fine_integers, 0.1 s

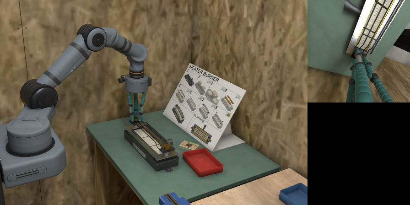R 561 227 101, 0 0 -100, -40 -92 0, 24. Base. Camera -110 -1090 826, 46 79 -40, 87 -49 3
56080,22693,10124,-30710,6457,-18,2417,0,0,0

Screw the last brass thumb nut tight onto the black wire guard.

56191,22732,10227,-27968,14258,-27,1535,2,5,0
